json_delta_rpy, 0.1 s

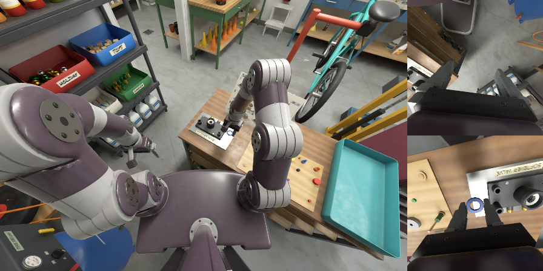R 418 -175 141, -1 -1 -100, 56 83 -1, 39. L 235 248 281, 0 0 -100, 0 100 0, 94. Base. Camera 7 -1 858, 48 -1 -88, -3 -100 0

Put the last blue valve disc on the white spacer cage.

{"right": {"position": {"x": 19.9, "y": 19.2, "z": 2.4}, "grip": 0.37}, "left": {"position": {"x": 0.3, "y": 0.1, "z": -0.1}}}
